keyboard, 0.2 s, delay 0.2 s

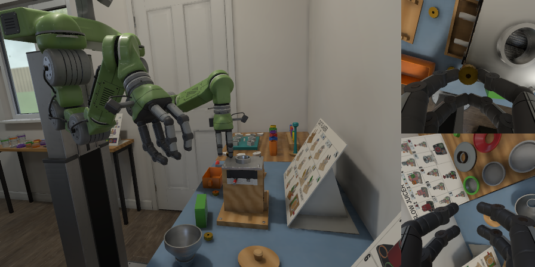R -63 136 476, 42 81 -40, -59 59 55, 24, tips 18 -20 146, 18 20 147, -18 20 146, -18 -20 147. L 68 273 877, 0 100 0, -2 0 -100, 18, tips 20 17 146, 18 -17 146, -18 -4 142, -18 5 142. Base. Camera 466, -2 21 98, 100 8 0

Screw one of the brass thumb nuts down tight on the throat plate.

L> d1 w2 e9 x16
